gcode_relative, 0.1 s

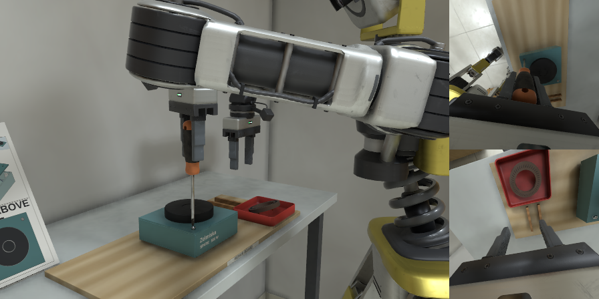R 308 -295 134, 0 -1 -100, 45 89 0, 60. L 373 7 219, 0 0 -100, 61 -80 0, 33. Base. Camera 220 721 368, 13 -97 -19, -99 -13 0

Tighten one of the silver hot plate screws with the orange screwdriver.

T2 G91 G1 X-0.1 Y-0.5 Z-0.3 A0.0 B0.0 C10.7 S23.0
